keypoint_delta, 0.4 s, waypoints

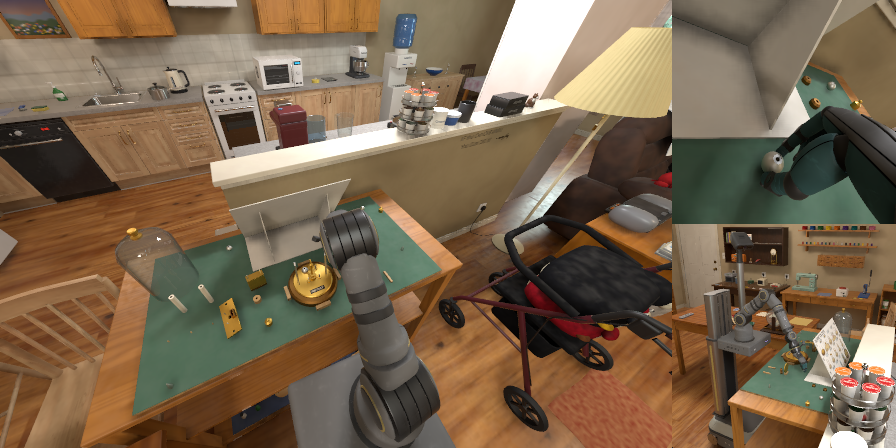R 2 682 597, -16 99 6, 32 0 95, 11, tips 13 22 104, 13 55 106, 5 36 62. Base. Camera 709, 0 68 73, 100 0 0

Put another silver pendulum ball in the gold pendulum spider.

R499480499504501510497501489t501511497i502490497m500500496 B500500500
